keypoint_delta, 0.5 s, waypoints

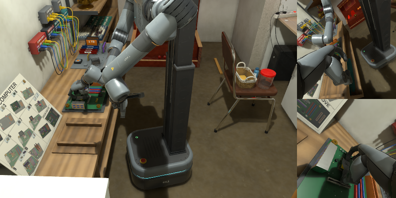R -392 842 1142, -1 98 20, -98 -5 21, 18, tips 17 22 108, 26 69 109, 6 45 65, -13 42 58. L -121 715 862, 0 100 0, 22 0 -98, 16, tips 17 -24 108, 26 -69 109, 6 -44 75, -13 -40 66. Base. Camera 872, 0 60 80, 100 0 0

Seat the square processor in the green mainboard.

R500503501485499502515501496t501502499i500496499m500500500r500500500 L500500500501500496499500504t500500500i500500500m500500500r500500500 B500500500
